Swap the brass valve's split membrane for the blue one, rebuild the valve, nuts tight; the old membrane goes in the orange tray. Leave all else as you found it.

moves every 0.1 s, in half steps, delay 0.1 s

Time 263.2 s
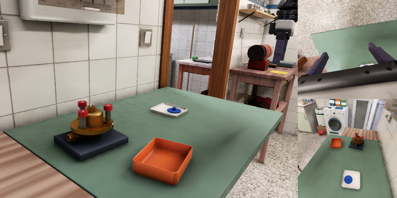C517 R613519446501600501444501417110e697488428

hold
B504501500
B513505500
B527511500
B540517500
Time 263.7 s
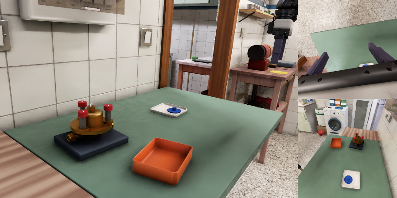C517 R609518448500600501444501417110e692488429

B551521500
B557523500
B560524500
B560524500
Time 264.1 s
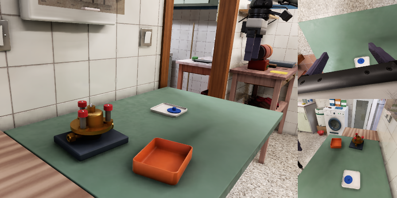C517 R585519452501600501444501417110e669488434

B556522500
B549519500
B538515500
B526511500
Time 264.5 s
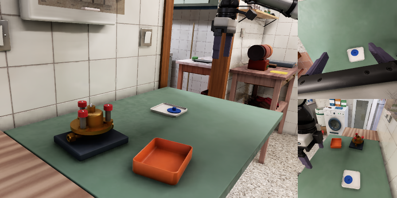C517 R564519457501600501444501417110e647488438

hold
hold
hold
hold
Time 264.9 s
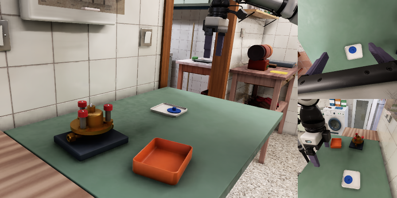C517 R561519458501600501444501417110e645488439

hold
hold
hold
R473504484500522500460
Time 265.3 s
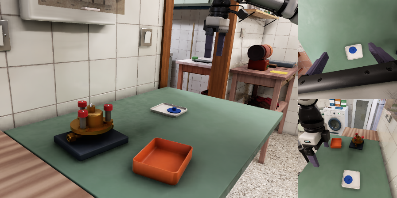C517 R561519458501600501444501417110e645488439

R444510467500546500460
R419514451500568500460e439482518
R409516447500582500460e427478518
R403516444500592500460e415486521
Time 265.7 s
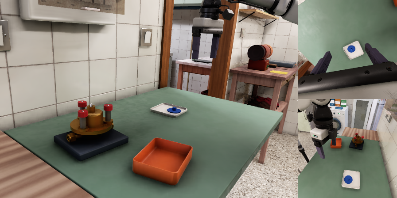C517 R547521449501600501415501447078e634484442

R401516442500594500460e409498523
R401518442500594500468e405506522
R401520442500594502500e401508518
R403520442500594502500e401506512
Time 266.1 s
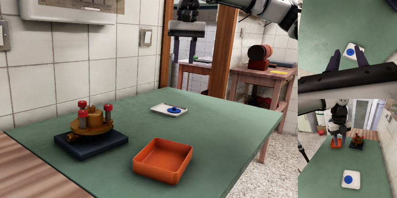C517 R527525438501600501400501510036e614484446

R403520442500594500500e397510506
R403520442500594500500e394516502
R401520442502594500500e394512494
R401522444502594502500e399508486
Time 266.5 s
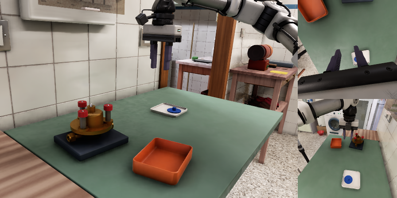C517 R507529427501600501427501568036e593486446

R403522442502592502500e397508478
R403526442500592502500e402506470
R403526444500594500500e404502462
R405528446502594500500e402518462
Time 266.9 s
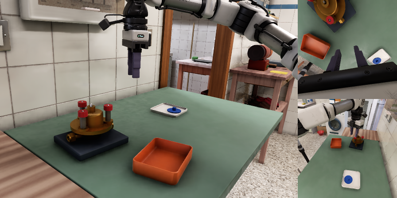C517 R487534415501600500482500598036e573487440

R409532447502594502500e408522461
R424538455502594502500e428516464
R446536469502588502500
R471522484500556502500
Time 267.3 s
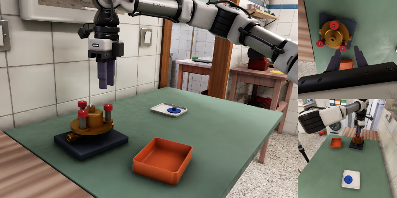C517 R472540406501600501544499590036e557490433

R490508495500524502500
hold
hold
R500500500
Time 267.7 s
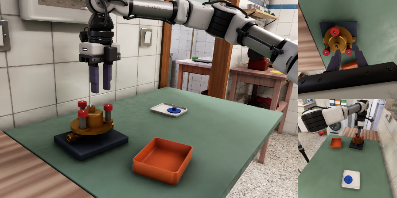C517 R471542405500600501554499584036e556490432

R510510493500494500500
R533528478498484500500
R540542474498482500500
R525542485498488500500
R506536496
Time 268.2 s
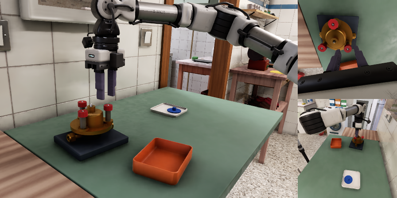C517 R476547402500600500546500589036e560492436

R500530500
R500522500500500500464
R502514500
hold
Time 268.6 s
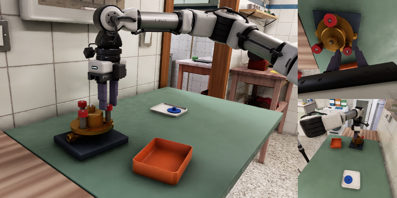C517 R476553402500600500545500589036e559494436

R500502500
hold
hold
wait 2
R500500500500470500500
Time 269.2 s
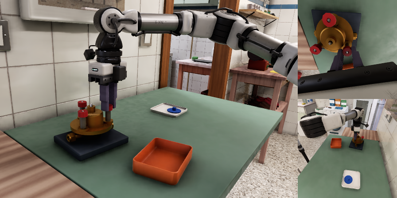C517 R476553402500600500545500589023e559495436

R500500500500436500500
R500500500500406502500
R500500500500390502500
R498500500500382502500
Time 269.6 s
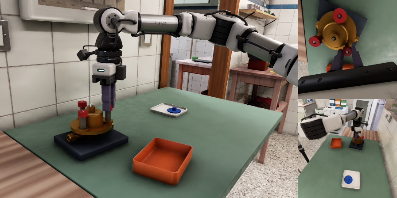C517 R477553402500600500500500600023e559498437

R498500500498380502500
R498500500498380502500
R498500500498380502500
R498500500498380500500
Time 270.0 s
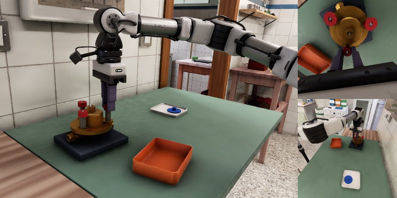C517 R476553402500600500426500567023e558502438

R498500498498378500500
R498500498498378502500
R498500498498380500500
R498500498498380500500
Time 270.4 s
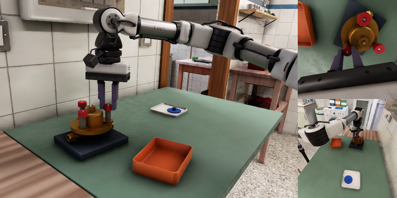C517 R476553402500600500400500490023e558506439

R498500498498380500500
R500500496498380500500
R500500496498380500500
R500500496498378500500
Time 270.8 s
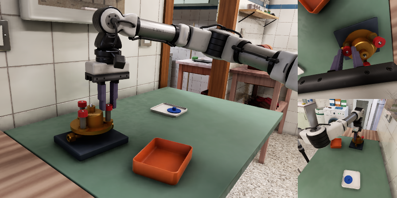C517 R476553402500600500440500420023e557508439

R500500496498384500500
R500500498498406500500
R500500498498436500512
R500500498498466500500
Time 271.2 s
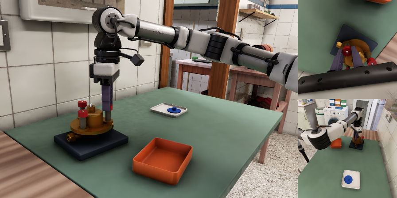C517 R476553402500600501508501400023e556510439

hold
hold
hold
hold
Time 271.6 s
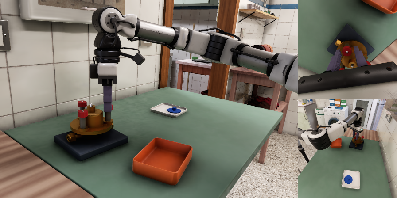C517 R476553402500600500517500402035e556510439

R500500500500508500500
R500500500500546500500
R502500500500590500500
R502500500500614500500
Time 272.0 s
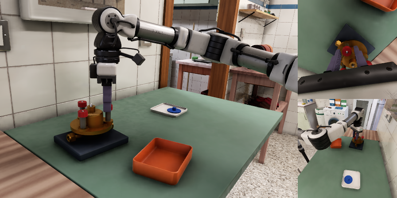C517 R476553402500600500497500400035e557510439

R500500500500620500500
R500498500500620500500
R500498502500620498500
R500500502500620498500
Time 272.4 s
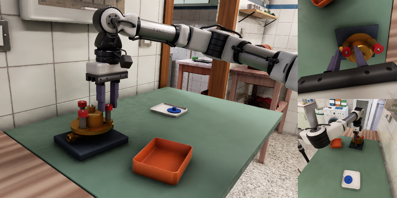C517 R476553401500600500425500434035e557507439

R500500500500622500500e502494500
R500500500500622500500
R500500500500620500500
R500500502500620498500
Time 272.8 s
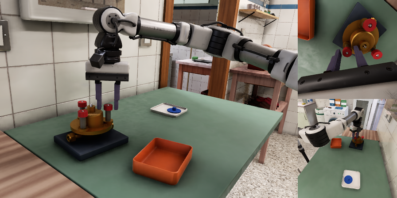C517 R476553402500600500401500512035e558504438

R500500500500620498500
R500500500500620500500
R500500500500620500500
R502500500500620500500
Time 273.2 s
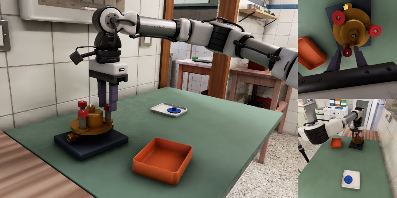C517 R476553402500600500442500581035e558501438

R500498500500620500500
R500500500500620498500
R500500500500620498500
R500500500500620498500
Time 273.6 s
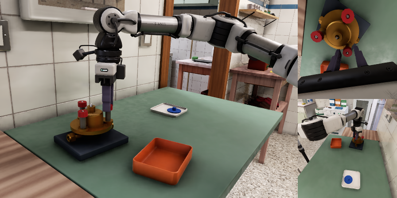C517 R476553402500600500521500598035e559496437

R500500500500620500500
R500500502500620500500e500488496
R500500500500620500500e504500502
R500500500500622498500
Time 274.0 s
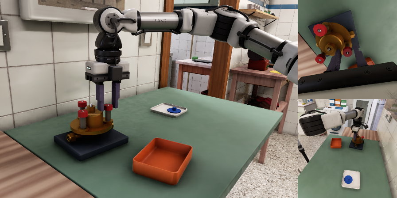C517 R476553402500600500587500550035e560493436

R502500500500622498500e498506502
R500498500500620498500
R500502500500616500500e502496500
R500500500500596500500
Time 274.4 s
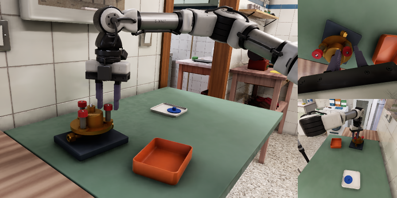C517 R476553402500600500595500469035e560492436

R502500500500570500465
R500500502500542500500
R500500500500522500500
hold
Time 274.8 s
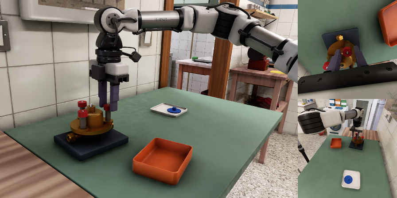C517 R476553402500600500573500431028e560490435

hold
hold
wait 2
R500500500500454500500
R500500500500406500500
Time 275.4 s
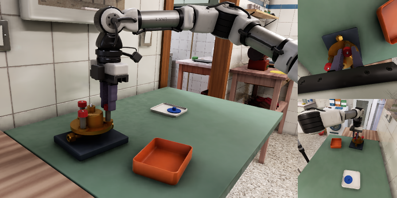C517 R476553402500600500573500431023e560491435

R500500500500382500500
R500500498500380500500
R500500498500380502500
R500500498500380502500
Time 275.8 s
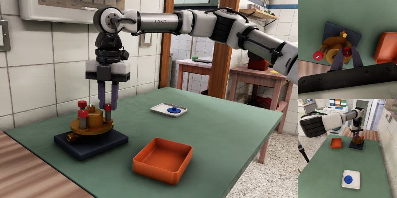C517 R476553402500600500600500505023e559496437

R500500498500380502500
R500500498500378502500
R500500498500378502500
R500500498498380502500e498528506
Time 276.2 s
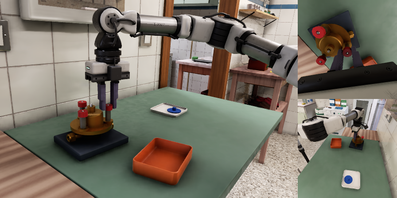C517 R476553402501600500564499577023e558500437

R500500498498380502500
R500500498498380502500
R500500498498380502500
R500500498498380502500
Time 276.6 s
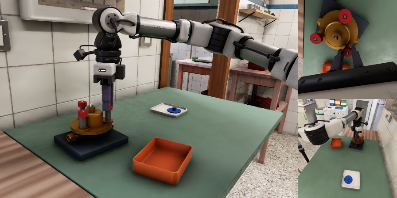C517 R476553402500600501486499599023e558504438

R500500498498378502500
R500500500498378500500
R500500500498380500500
R500500500498380500500
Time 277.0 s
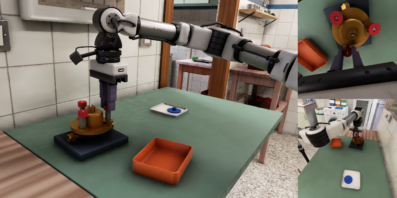C517 R476553402500600501417500556023e557507439

R500500500498380500500
R500500500498380500500
R500500500498380500500
R500500500498380500500
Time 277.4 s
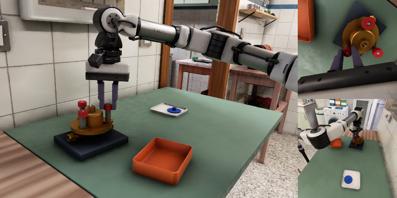C517 R476553402500600500403500476023e557510439

R500500500498380500500
R500500500498380500500
R498500498498378500500
R498500498498382500500
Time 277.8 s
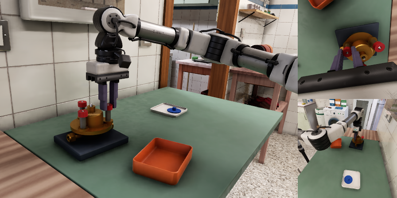C517 R476553402500600500452500412023e556512439

R498500498498402502500
R498500498498426502512
R498500498498458500500
hold
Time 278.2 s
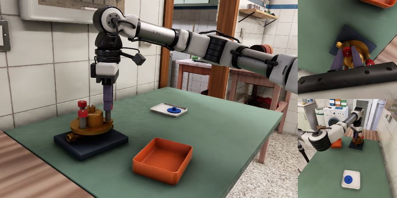C517 R476553402500600500513500401023e556513439

hold
hold
hold
R502500500500508500500
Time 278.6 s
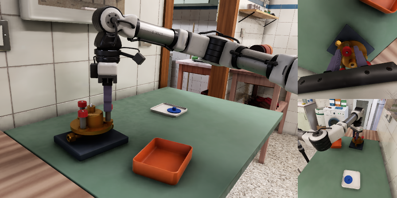C517 R476553402500600500516500401035e556513439

R500500500500546500500
R500500500500590500500e506474500
R500500502500616500500
R502498502500620500500
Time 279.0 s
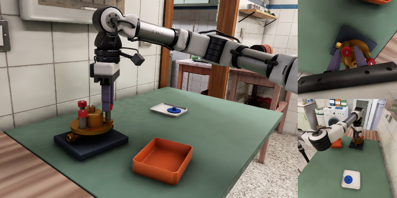C517 R476553402500600500475500403035e557509439

R500500500500620498500
R500500500500620498500
R500500500500620500500
R500500500500620500500
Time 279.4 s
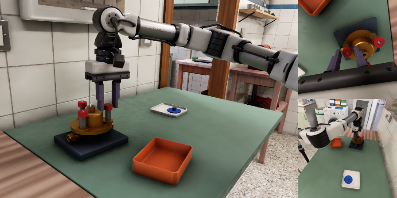C517 R476553402500600500412500453035e558506439

R500500500500620500500
R500500500500620498500
R500500502500620498500
R500498500500620500500
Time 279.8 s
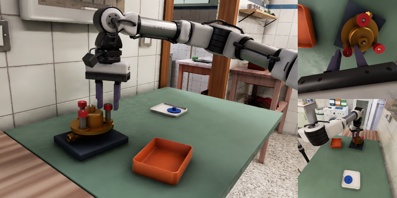C517 R476553402500600500406500534035e558502438

R500500500500620500500
R500500500500620500500e502488498
R500500500500622498500
R500500500500622498500
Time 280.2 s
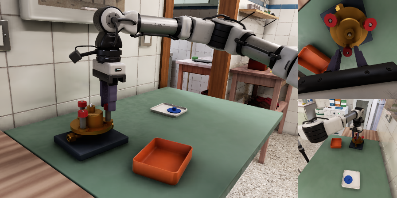C517 R476553402500600500461500592035e559499438

R500500500500620500500
R500498500500620500500
R500500502500620498500
R500500500500620498500
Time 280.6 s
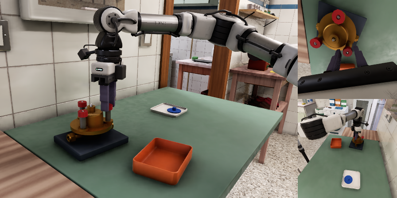C517 R476553402500600500543500590035e559494436

R500500500500620500500e502486496
R500500500500620500500e502498500
R500500502500620498500e498512504
R500500500500620498500
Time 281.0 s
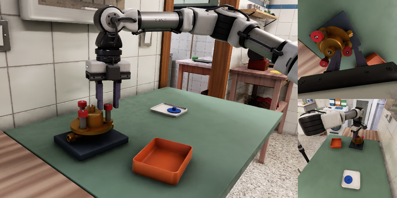C517 R476553402500600500596500529035e560493436

R500500498500620498500
R500500500500616500500e502478492
R500500502500596500500
R500500500500570500465
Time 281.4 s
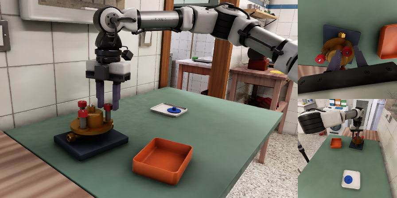C517 R476553402500600500587500451035e560490435

R500500500500542498500
R500500500500522500500
R500500500500508500500
hold
